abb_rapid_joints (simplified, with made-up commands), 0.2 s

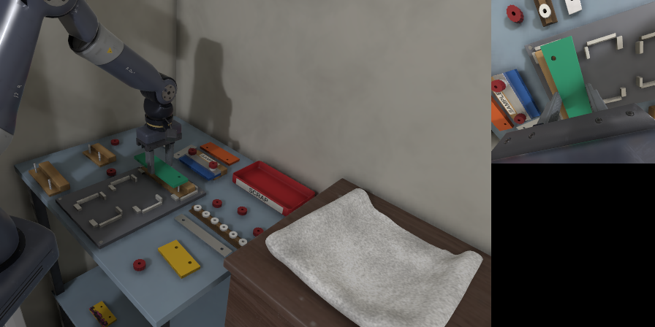R joints 30 39 91 0 50 93, 446 -224 76, 0 0 -100, -84 55 0, 48. Torso joints 531. Camera -380 -543 652, 84 9 -53, 17 -98 10
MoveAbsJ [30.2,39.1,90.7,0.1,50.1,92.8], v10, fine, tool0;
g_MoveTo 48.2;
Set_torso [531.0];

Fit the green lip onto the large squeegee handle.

MoveAbsJ [29.9,39.6,90.8,-0.5,49.6,93.5], v20, fine, tool0;
g_MoveTo 38.8;
